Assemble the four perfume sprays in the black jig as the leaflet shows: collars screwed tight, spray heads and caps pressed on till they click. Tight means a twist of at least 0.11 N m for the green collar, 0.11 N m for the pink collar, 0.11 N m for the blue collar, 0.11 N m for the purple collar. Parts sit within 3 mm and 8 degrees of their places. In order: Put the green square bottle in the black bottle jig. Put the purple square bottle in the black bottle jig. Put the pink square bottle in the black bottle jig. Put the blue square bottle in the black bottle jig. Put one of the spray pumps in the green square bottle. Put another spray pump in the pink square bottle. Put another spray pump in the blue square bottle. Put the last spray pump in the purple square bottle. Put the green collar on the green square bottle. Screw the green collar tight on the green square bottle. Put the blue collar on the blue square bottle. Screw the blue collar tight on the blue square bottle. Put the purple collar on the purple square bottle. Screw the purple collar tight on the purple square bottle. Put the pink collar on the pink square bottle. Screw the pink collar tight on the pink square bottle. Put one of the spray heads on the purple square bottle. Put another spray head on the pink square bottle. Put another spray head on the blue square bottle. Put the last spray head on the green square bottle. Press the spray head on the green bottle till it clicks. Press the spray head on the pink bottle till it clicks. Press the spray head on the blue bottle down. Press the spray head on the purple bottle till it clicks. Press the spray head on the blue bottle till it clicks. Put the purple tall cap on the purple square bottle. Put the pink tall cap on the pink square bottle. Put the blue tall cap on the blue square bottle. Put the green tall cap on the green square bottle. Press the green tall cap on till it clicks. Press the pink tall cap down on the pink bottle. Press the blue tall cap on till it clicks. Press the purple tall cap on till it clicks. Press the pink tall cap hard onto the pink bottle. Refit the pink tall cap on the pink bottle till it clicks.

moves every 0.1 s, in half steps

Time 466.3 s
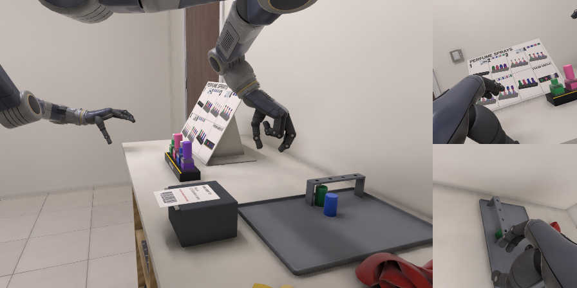C514 R535547420501600500594500465039t515520624i524574626m506574625r490540566l478539560e522468357 L408559523573566484433566468096t515512623i521394624m504394625r487393622l472396602e360531452

R587500417500520500500e492490435
R587502417500518500500e490494438
R581510419500516500500e489498449
R567528433500512500500
R548544451500510500500
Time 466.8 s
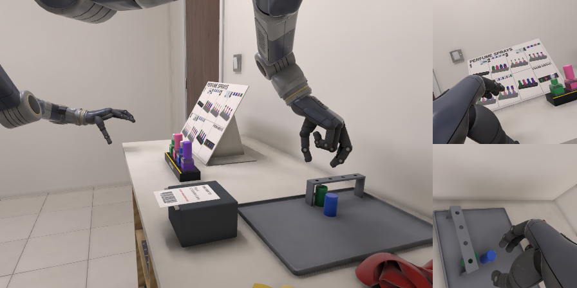C514 R557550399500600500587501451039t515520624i524574626m506574625r490540566l478539560e519467342 L408559523573566484433566468096t515512623i521394624m504394625r487393622l472396602e360530452

R526550473
R511544488498504499500
R502526496
R496508498501502498500
hold
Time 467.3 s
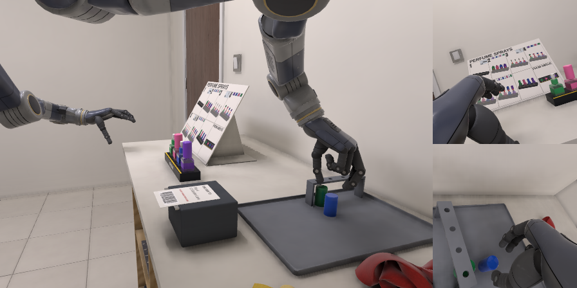C514 R562559395500600500585500447039t515520624i524574626m506574625r490540566l478539560e519474341 L408559523573566484433566468096t515512623i521394624m504394625r487393622l472396602e360530452

hold
hold
hold
R497496501
hold
hold
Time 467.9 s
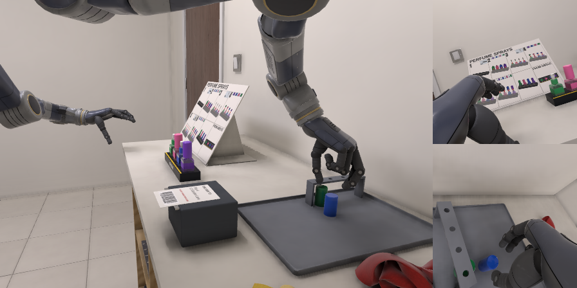C514 R561559396500600500585500447039t515520624i524574626m506574625r490540566l478539560e519474341 L408559523573566484433566468096t515512623i521394624m504394625r487393622l472396602e360530452

hold
R497514501
R497530501e503518515
R497538501500498500500e503520515
R497538501e502518513
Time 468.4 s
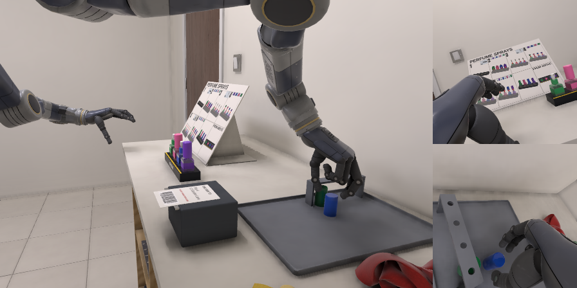C514 R561566396500600500585500448039t515520624i524574626m506574625r490540566l478539560e520476343 L408559523573566484433566468096t515512623i521394624m504394625r487393622l472396602e360530452

R498530499e502518510
R498520499
R496510498
hold
hold
Rt500504500i500495500m500497500
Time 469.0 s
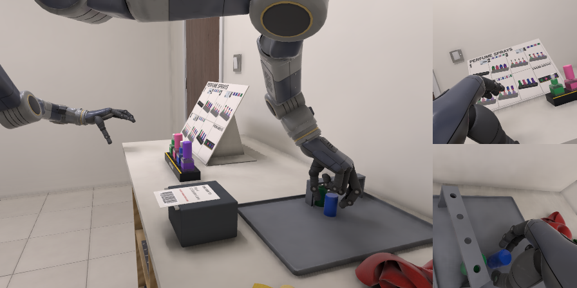C514 R561570396500600500585500448039t515520624i524574626m506574625r490540566l478539560e520479344 L408559523573566484433566468096t515512623i521394624m504394625r487393622l472396602e360531452

Rt500511500i500489499m500490500
Rt501510498i500494499m500496499r500501499l501500499
R498498499t500501500i500497500m500499500r500501500l501500500
Rt500498500i500499500m500498500
Rt501514496i499492498m500492498r500500499l500501499
